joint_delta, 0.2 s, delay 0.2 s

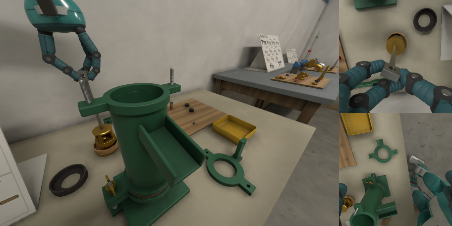R joints 98 72 -54 117 -66 105 44, 362 -197 386, 0 1 -100, -88 -48 -1, 126, tips 0 -75 146, 12 74 147, -12 74 147. L joints 115 62 -110 92 -64 68 160, 501 215 243, -1 -4 -100, -45 89 -4, 0, tips 0 10 144, 12 -21 146, -12 5 141. Torso joints 480. Base. Head 0 30. Camera 198 0 310, 87 0 -50, 0 -100 0

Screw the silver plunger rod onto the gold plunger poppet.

R501501501501501500501500t500501500i500500500m500500500 L503501502501501505501499t500477488i500532484m500510494 B500500500
